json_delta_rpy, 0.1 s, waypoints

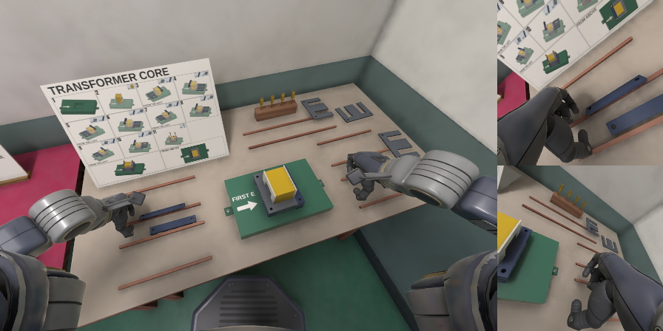R 381 -270 113, 0 0 -100, 100 0 0, 28, tips 16 17 107, 16 76 108, 6 44 74, -10 40 66, -21 40 59. L 305 318 28, -20 -7 -98, -92 -34 21, 18, tips 17 -24 106, 17 -70 108, 6 -44 74, -10 -40 67, -21 -39 59. Base. Head 0 55. Camera 104 0 592, 57 0 -82, 0 -100 0

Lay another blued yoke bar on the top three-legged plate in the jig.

{"right": {"position": {"x": -0.2, "y": 0.0, "z": 0.1}, "grip": 0.27, "thumb": {"thumb_x": 0.2, "thumb_y": 0.7, "thumb_z": 0.7}, "index": {"index_x": 0.0, "index_y": 0.0, "index_z": -0.1}, "middle": {"middle_x": 0.0, "middle_y": 0.0, "middle_z": 0.1}, "ring": {"ring_x": -0.1, "ring_y": 0.2, "ring_z": -0.2}, "little": {"little_x": 0.3, "little_y": 0.0, "little_z": 0.1}}, "left": {"position": {"x": -0.2, "y": 0.4, "z": -13.3}, "thumb": {"thumb_x": 0.0, "thumb_y": -0.1, "thumb_z": 0.4}, "index": {"index_x": -0.7, "index_y": 0.4, "index_z": 0.2}, "middle": {"middle_x": 0.0, "middle_y": 0.0, "middle_z": -0.5}, "ring": {"ring_x": -0.1, "ring_y": -0.3, "ring_z": -0.4}, "little": {"little_x": 0.2, "little_y": 0.0, "little_z": 0.0}}, "base": {"forward": 0.0, "left": -0.6, "turn_left": 0.0}, "head": {"pan": 0.0, "tilt": -0.2}}
